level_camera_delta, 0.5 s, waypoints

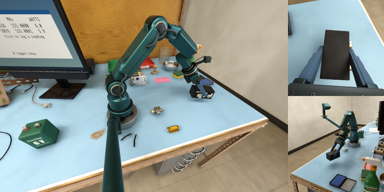R 324 328 419, 66 75 -8, -11 -1 -99, 55. Camera 414, 0 66 75, 100 0 0

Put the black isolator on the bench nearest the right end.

R584539471501501498490
